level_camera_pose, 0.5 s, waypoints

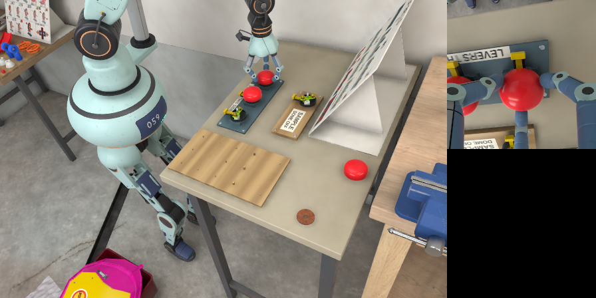R 28 701 975, 0 100 0, 94 0 34, 52, tips 0 -34 146, 30 16 146, -29 17 147. Base. Camera 744, -11 72 68, 99 16 0
R507675494500600500594500534052t500500500i500500500m500500500 B500500500

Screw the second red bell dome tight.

R507675494500600500570499429037t500511497i485495496m514492495
